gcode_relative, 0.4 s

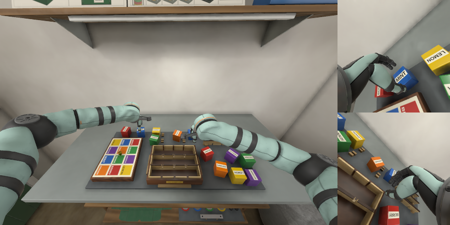R 555 -93 113, 4 1 -100, 100 -1 4, 17, tips 13 24 104, 20 54 105, 6 54 105. L 666 212 82, 0 0 -100, -97 -25 0, 57, tips 12 -4 105, 20 -75 105, 5 -74 105. Base. Camera 159 5 539, 83 5 -56, 6 -100 -1

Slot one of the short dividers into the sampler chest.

T1 G91 G1 X52.5 Y-81.7 Z-4.6 A-0.2 B-0.4 C1.9 S17.7
T2 G91 G1 X0.0 Y0.0 Z0.0 A0.0 B0.0 C0.0 S57.2
